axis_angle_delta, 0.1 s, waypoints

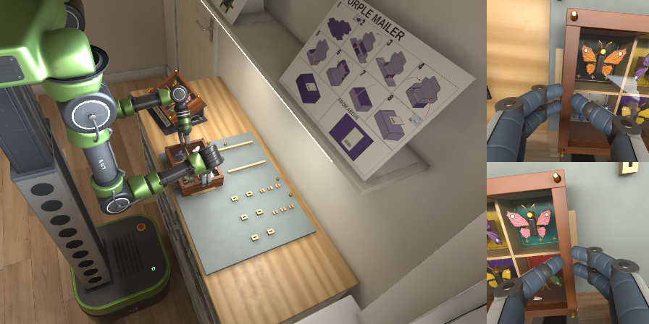R 423 -116 883, 1 0 -100, -1 -100 0, 8, tips 0 -14 145, 12 12 145, -12 12 146. L 424 120 882, 0 0 -100, -1 -100 0, 8, tips 0 12 144, 12 -14 146, -12 -13 146. Base. Camera 108 -903 1982, 36 56 -75, 90 -42 11

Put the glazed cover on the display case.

right position: -0.1 -1.7 -0.1; rotation: 0.29 0.93 0.21 0.6; gripper: 0.0; thumb: 0.0 2.1 -1.0; index: 0.0 -1.4 -0.6; middle: 0.0 -1.3 -0.6
left position: 0.1 -1.7 -0.1; rotation: 0.55 0.74 0.40 0.4; gripper: 0.0; thumb: 0.0 -1.6 -0.7; index: 0.0 1.7 -0.7; middle: 0.0 1.7 -0.7
base: 0.0 0.0 0.0
